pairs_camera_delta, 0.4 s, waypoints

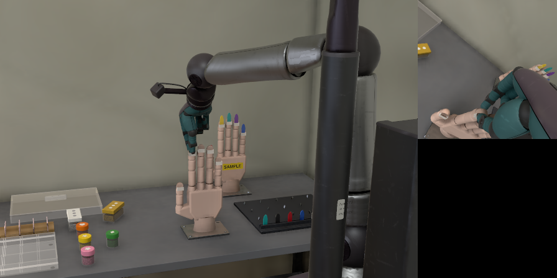R -44 21 1380, 5 96 29, -27 -26 93, 0, tips 15 35 123, 16 56 125, 7 45 63, -10 43 56, -22 42 50. Camera 616, 1 -96 -27

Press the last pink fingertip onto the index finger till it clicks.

position x=+0 y=+0 z=+2 rotation rx=-0.5 ry=+0.3 rz=-0.6 thumb thumb_x=+1 thumb_y=+12 thumb_z=-3 index index_x=+2 index_y=-13 index_z=-5 middle middle_x=+0 middle_y=+0 middle_z=+0 ring ring_x=+0 ring_y=+0 ring_z=+0 little little_x=+0 little_y=+0 little_z=+0
